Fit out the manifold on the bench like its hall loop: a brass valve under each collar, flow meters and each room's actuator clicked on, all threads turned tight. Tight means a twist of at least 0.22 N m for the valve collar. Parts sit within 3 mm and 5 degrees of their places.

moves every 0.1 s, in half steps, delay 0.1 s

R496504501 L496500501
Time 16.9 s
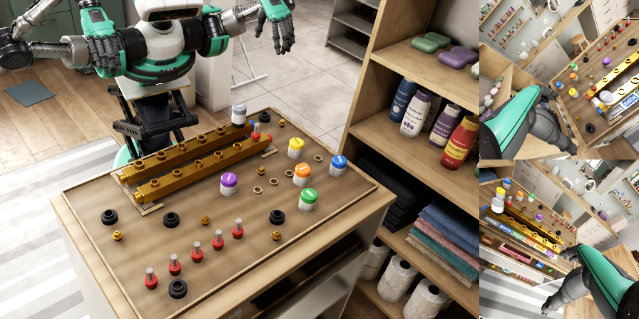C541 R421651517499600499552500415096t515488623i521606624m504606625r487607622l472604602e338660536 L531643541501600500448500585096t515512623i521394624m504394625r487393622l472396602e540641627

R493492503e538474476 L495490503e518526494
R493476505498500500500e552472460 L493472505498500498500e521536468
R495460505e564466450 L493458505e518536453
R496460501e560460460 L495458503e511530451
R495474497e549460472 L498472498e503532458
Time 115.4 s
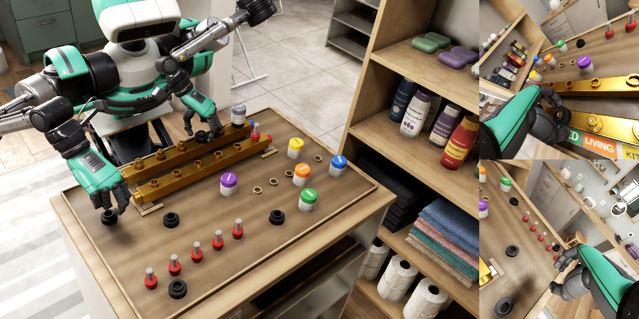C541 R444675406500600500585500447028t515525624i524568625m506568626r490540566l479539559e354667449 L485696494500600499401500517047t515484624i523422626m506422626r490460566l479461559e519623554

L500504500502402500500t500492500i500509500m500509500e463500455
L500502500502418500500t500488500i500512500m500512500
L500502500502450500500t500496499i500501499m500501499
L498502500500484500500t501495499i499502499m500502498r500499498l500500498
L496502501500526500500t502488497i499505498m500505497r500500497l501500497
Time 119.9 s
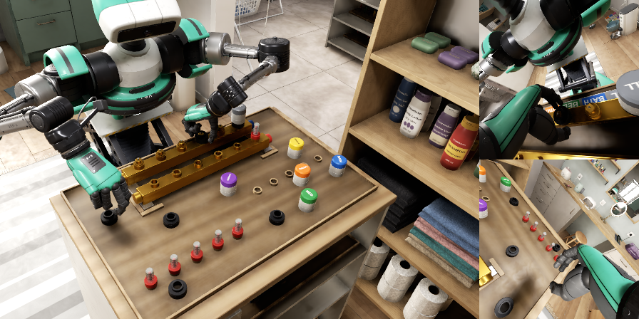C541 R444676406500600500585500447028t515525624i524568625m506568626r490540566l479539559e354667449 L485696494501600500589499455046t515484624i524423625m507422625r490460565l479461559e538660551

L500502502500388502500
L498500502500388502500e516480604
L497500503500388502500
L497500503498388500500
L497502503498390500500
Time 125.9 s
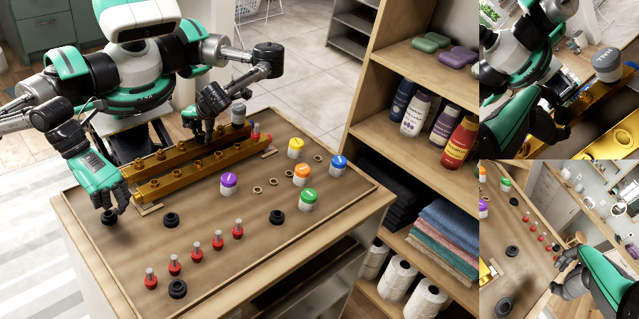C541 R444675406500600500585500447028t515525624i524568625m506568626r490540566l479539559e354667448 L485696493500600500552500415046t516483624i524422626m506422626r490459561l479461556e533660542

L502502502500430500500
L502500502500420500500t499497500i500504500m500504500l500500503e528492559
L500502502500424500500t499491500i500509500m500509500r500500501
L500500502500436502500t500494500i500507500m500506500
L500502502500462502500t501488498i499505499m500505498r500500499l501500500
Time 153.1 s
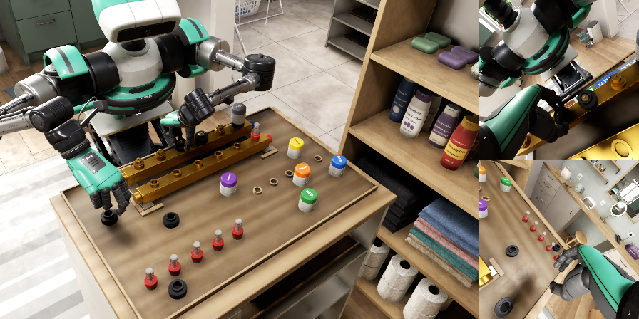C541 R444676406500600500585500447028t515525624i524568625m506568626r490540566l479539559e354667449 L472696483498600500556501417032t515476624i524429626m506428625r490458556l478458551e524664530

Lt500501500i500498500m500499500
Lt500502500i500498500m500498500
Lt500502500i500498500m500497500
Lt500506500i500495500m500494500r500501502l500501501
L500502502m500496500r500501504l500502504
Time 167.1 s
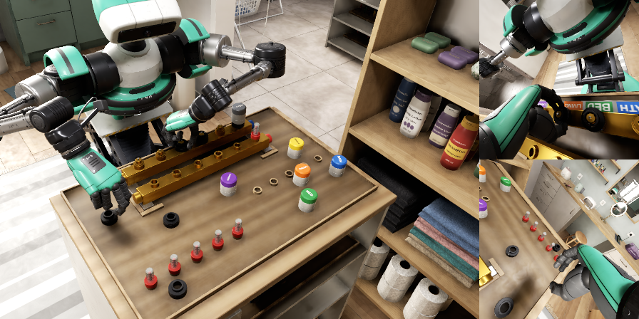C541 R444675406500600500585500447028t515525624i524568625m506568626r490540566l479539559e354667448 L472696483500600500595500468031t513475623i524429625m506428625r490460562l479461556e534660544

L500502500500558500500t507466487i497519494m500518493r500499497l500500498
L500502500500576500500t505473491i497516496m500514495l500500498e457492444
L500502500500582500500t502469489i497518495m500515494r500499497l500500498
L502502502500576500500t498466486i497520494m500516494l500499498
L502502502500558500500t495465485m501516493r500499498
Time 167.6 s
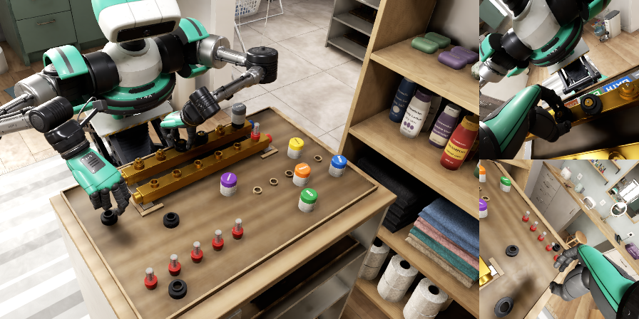C541 R444676406500600500585500447028t515525624i524568625m506568626r490540566l479539559e354666449 L471696483500600500570500428030t523474624i524429625m505430625r490459558l479460553e526660534

L503502503500532498500t493465486i498521494m501516494r500499499l500499499
Lt491465486r500499499l500499499
Lt491466486r500499499
hold
R502504500500498500500t500498500i500502500m500502500 Lt496473490i498514496m501515495
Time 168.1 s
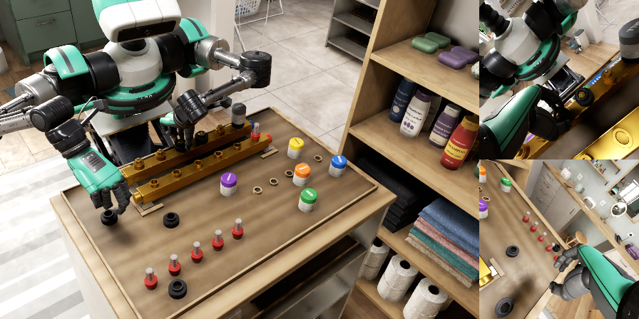C541 R444675406500600500585500447028t515525624i524568625m506568626r490540566l479539559e354666449 L472696483500600500549500413028t522473624i524431625m504430625r490458556l478458551e522661529

R515512514500488500500t500492500i500507500m500508500 Lt497489497i499505499m501506498
R534524530500478500500t500487500i500513500m500513500 Lt501500500i500499500m500501500
R550534542500466500500 L497500497t500501500i500498500m500499500
R559540548500462500500i500506500 L498498498t499502500i499498500m500499500
R561544550500458500500 L498482500t499502500i499498500m500498500
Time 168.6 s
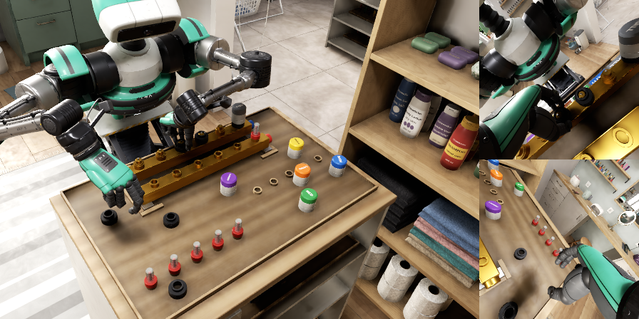C541 R450679411500600500591500459050t515514624i524580625m507579626r490540566l479539559e356668447 L472696483500600500548500413032t524475624i525428625m504428626r490457556l478458550e522661529

R561548550500458500500 L502462500500496500500t498506500i499496500m500496500r500501501l500501501e497470505
R559550550500458500500 L512458503500484500500t496509500i500493499m501493499r500501502l501502503
R557552547500460498500 L523468505500470500500t495507501i500496500m502495500r500502506l501502505
R549554539500464498500 L535478510500462500500t495504500m502499500l500501503
R538552531500468500500e528512494 L541482509500458500500t496501500l500501505
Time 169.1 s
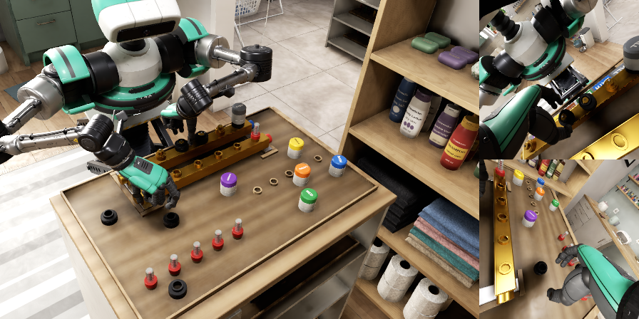C541 R465690423500600500600500494054t515512624i524581625m507581626r490540566l479539559e365672444 L474689483500600500557500418047t519483624i524421625m505421625r490459558l479460553e524657531

R524544520500476500500 L545486510500458500500r500500502
R512532513500482500500 L545490510500458500500r500500502l501500504
R503520505 L545490510500458500500r500500502e531492548
L545492510500458500500r500500502e528490549
L545492510500458500500r500500502e527494553
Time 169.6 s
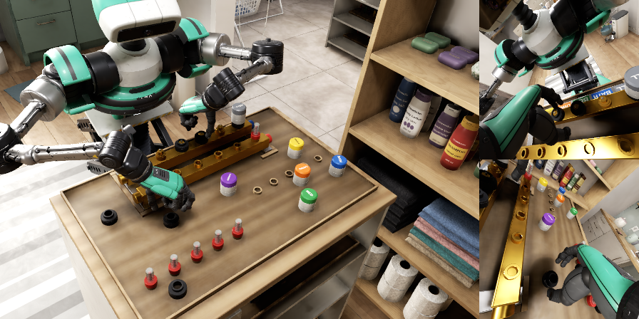C541 R471700428500600500599500514054t515512624i524581625m507581626r490540566l479539559e369676443 L485685485500600500583500444048t515484624i524422625m506422625r490460563l479461559e533656543

R500500500 L545492510500458500500r500500502e524494550
L545492510500458500500e522494552
L545494510500458500500
L545496510500460500500
L545496510500460500500
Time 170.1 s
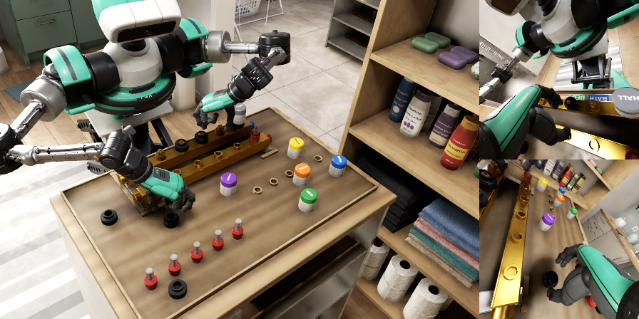C541 R471700428500600500599500513054t515512624i524581625m507581626r490540566l479539559e369676443 L496682487500600500597500477048t515484624i524422625m506422625r490460566l479461559e539656556

L543494509500458500500
L543494509500458500500
L545496510500458500500e509496551
L545496510500458500500e507494551
L545496508500458500500e504492546
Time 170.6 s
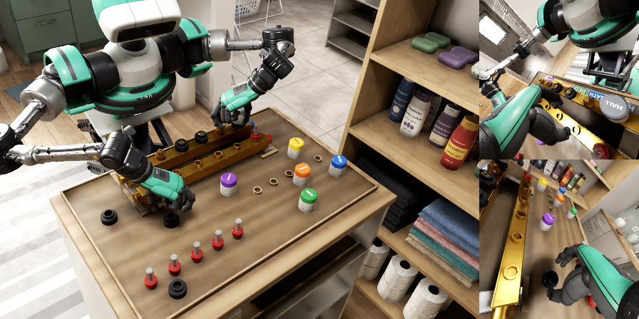C541 R471700428500600500599500513054t515512624i524581625m507581626r490540566l479539559e369676443 L508681489500600500599500513048t515484624i524422625m506422625r490460566l479461560e543657568

L545496508500458500500
L545494508498460500500
L545498510500460500500
L545498510500458500500
L545498508500458500500
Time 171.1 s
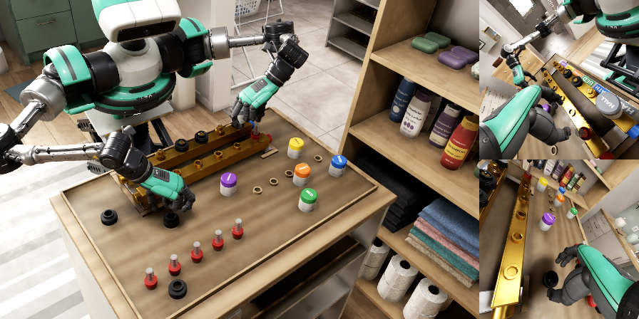C541 R471700428500600500599500513054t515512624i524581625m507581626r490540566l479539559e369676443 L519679491500600500588500547048t515484624i524422625m506422625r490460566l479461560e544657579

L543498509500458500500
L543496509500458498500
L543496507500458498500
L545496508500458500500e494492529
L545498508500458500500
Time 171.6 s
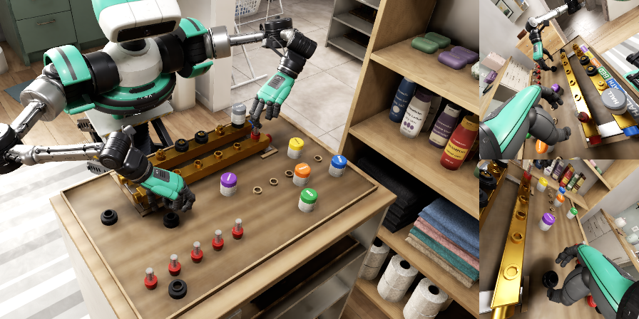C541 R471700428500600500599500513054t515512624i524581625m507581626r490540566l479539559e369676443 L531678493500600500565500576048t515484624i524422625m506422625r490460566l479461560e544658588

L545498510500460500500
L543498507500460500500
L545498508500458500500
L545498508500458498500
L545498508500458498500
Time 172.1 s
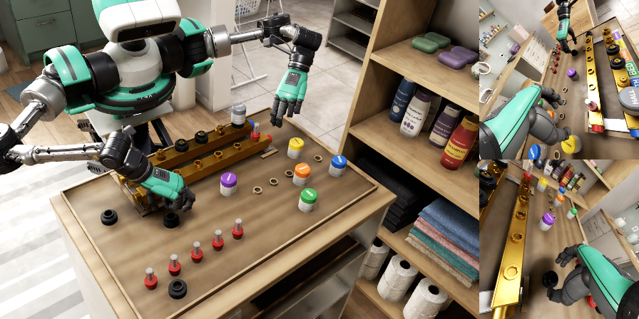C541 R471700428500600500599500513054t515512624i524581625m507581626r490540566l479539559e369676443 L542677495499600500534500594048t515484624i524422625m506422625r490460566l479461560e543658595

L543498507500458500500
L543498507500458500500
L545500508500458500500
L545500508500460498500e496492507
L541500507500462498500e497492505
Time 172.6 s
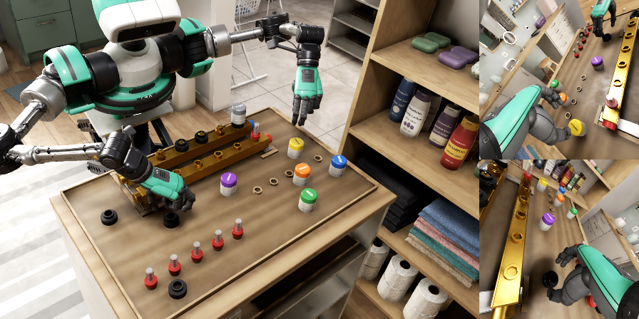C541 R471700428500600500599500513054t515512624i524581625m507581626r490540566l479539559e369676443 L553676496499600500497500600048t515484624i524422625m506422625r490460566l479461560e543658598

L536498506500466498500e497492503
L528502504500474500500e498492500
L520500502500482500500e498492502
L510500502500490500500e501498496
Le500500498
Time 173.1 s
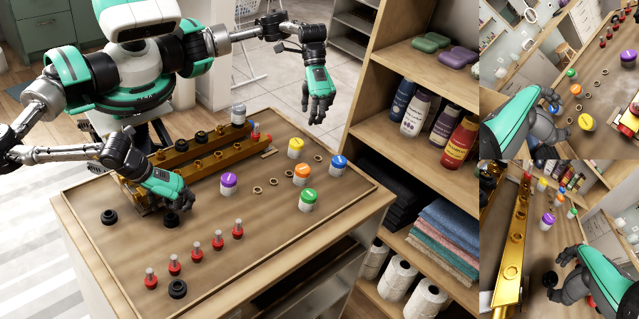C541 R471700428500600500599500513054t515512624i524581625m507581626r490540566l479539559e369676443 L562676497499600500471500596048t515484624i524422625m506422625r490460566l479461560e542657599

hold
hold
R499514496
R500524492
R500536492 L500502500
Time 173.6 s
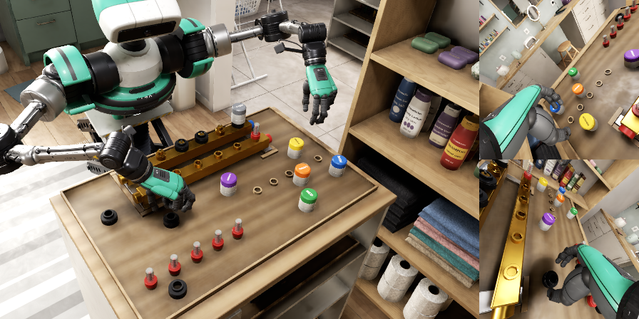C541 R471700428500600500599500513054t515512624i524581625m507581626r490540566l479539559e369676443 L562675497500600500470500595048t515484624i524422625m506422625r490460566l479461559e542657599

R501538496500498500500t500505500i500497500m500497500
R500536500t500510500i500492500m500491500
R500526500t500513500i500488500m500487500
R498516502t500511500i500488500m500488500
Rt500502500i500499500m500498499
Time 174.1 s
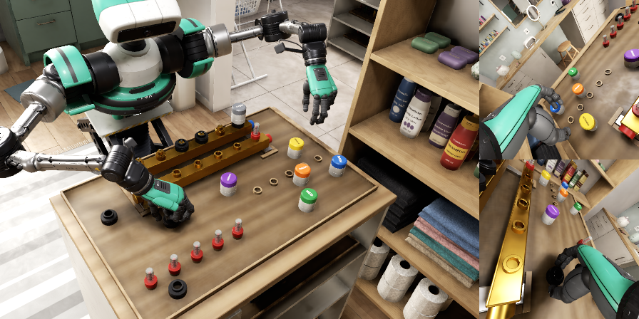C541 R471708426500600500599500514037t515521625i524574625m507573626r490540566l479539559e369679444 L562675497500600500470500595048t515484624i524422625m506422625r490460566l479461560e542657599

Rt501508498i499500499m500497498r500501498l500500498
Rt502516496i499497499m499495497r500500497
Rt501516496i499494499m499493498r500500497l501500497
Rt501516496i499491498m500490497r500500497
Rm500489497r500500497l501501497
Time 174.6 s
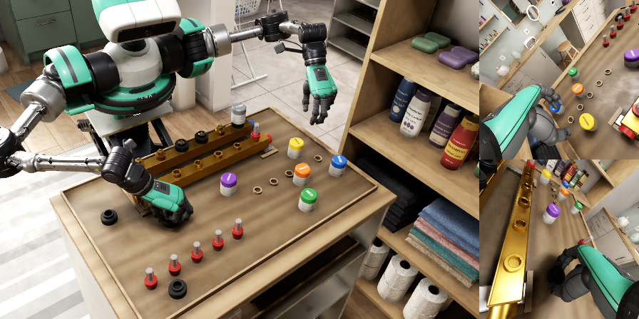C541 R471709427500600500599500514033t516524624i523571625m506572625r490540563l479539557e368679444 L562675497500600500470500595048t515484624i524422625m506422625r490460566l479461560e542657599

Rt500513497i500493499m500491498r500500497
Rt500511498i500495499m500492498r500500497l500500498
Rm500493498r500501497l500500498
Rl500500498
R500490500r500501498l500501498
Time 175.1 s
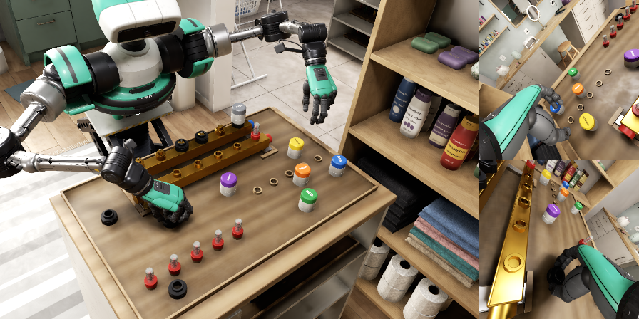C541 R471709427500600500599500514033t515523624i524570625m506571625r490540559l479540554e368679444 L562675497500600500470500595048t515484624i524422625m506422625r490460566l479461560e542657599

R499468504500502500500
R496444520500504498500e496472499
R488430546500506500500t500512497r500501499l500501499
R481430570500508500500
R477438585500510500500t500513497r499501499
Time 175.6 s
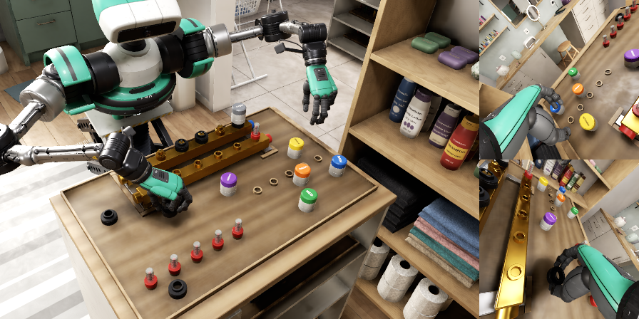C541 R470699430500600500599500512033t515523624i524570625m506571625r490541557l478541551e367675444 L563675497500600500470500595048t515484624i524422625m506422625r490460566l479461560e542657599

R476450591500510500500t500515497i499495499m500492498r499502499
R475460595500508500500t501516496i499494499m500491498
R473468598502508500500t501517496i499493499e480476506
R474474603502508500500m499490497e487474505
R474484599502510500500
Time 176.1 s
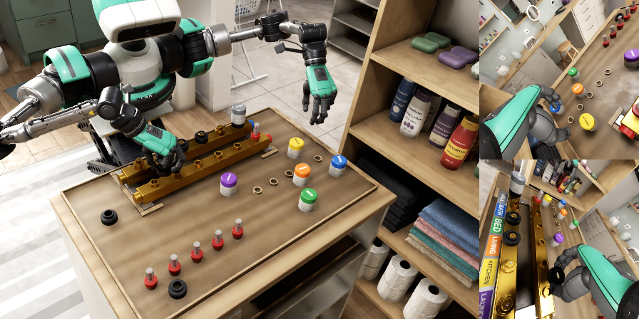C541 R464687453500600499600500504032t514524624i524570625m507572626r490543556l478542551e361670445 L562675497500600500470500595048t515484624i524422625m506422625r490460566l479461559e542657599

R476494593502508500500
R480512573502506500500
R487530548500504500500
R493538525
R496534509502502500500t501511498i499496499m500493498
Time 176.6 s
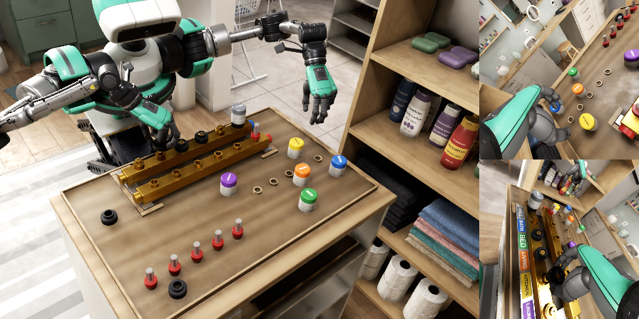C541 R459686473500600499600500497032t514524624i524570625m506572626r490543556l478542551e359668446 L562675498500600500470500595048t515484624i524422625m506422625r490460566l479461559e542657599

R500522502
hold
R500506500
hold
hold
hold
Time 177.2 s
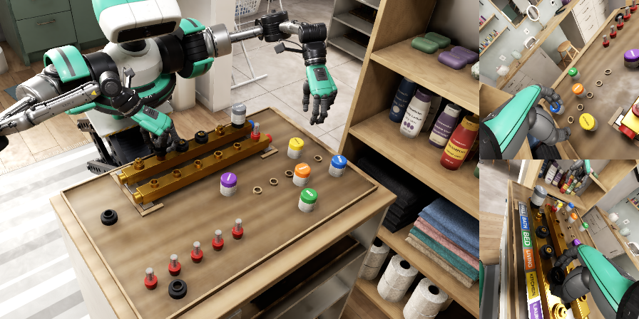C541 R458691475500600500600500497033t514523624i523570625m506572626r490543556l478542551e357670447 L562675497500600500470500595048t515484624i524422625m506422625r490460566l479461560e542657599

R500504500
R500508500
R500512500
R498514500
R498516500
R500518500
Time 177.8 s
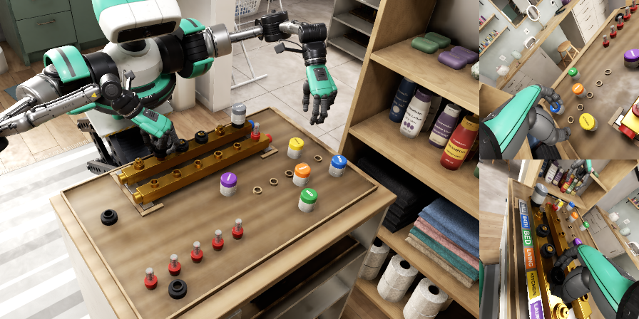C541 R458693475500600500600500497033t514523624i523570625m506572626r490543556l478542551e357670447 L562675497500600500470500595048t515484624i524422625m506422625r490460566l479461560e542657599

hold
R500506500
Rt500514497i500495499m500492498
Ri500494499
Rt501516496m500491497
R500504500500514500500t501517496i499493498m500490497
R498504500500540500500
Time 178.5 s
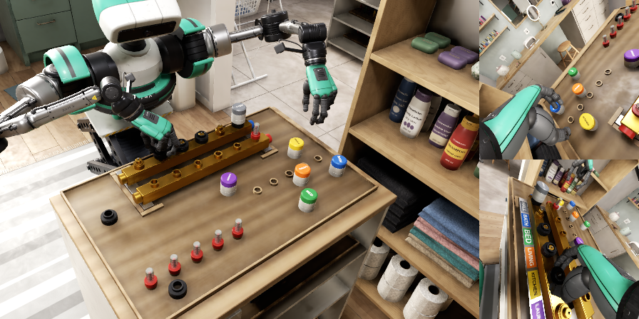C541 R458695475500600500600500496032t515524624i524570625m506571625r490543556l478542551e356671447 L562675497500600500470500595048t515484624i524422625m506422625r490460566l479461559e542657599

R498504502500568502500e531474490
R500504502500590502500
R500504502500600500500
R500504502498604500500
R502502502500604500500e608436493
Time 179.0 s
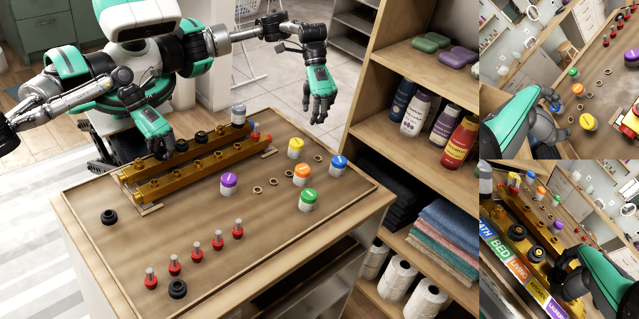C541 R459695475500600501576500435032t514524624i524570625m507572626r490543556l478542551e366666444 L563675497500600500470500595048t515484624i524422625m506422625r490460566l479461559e542657599

R502502502500604502500e602398512
R502502502500602502500e587374533
R499502504500602502500e574364553
R500502502500598500500e558376562
R500500502500588500500e549396566
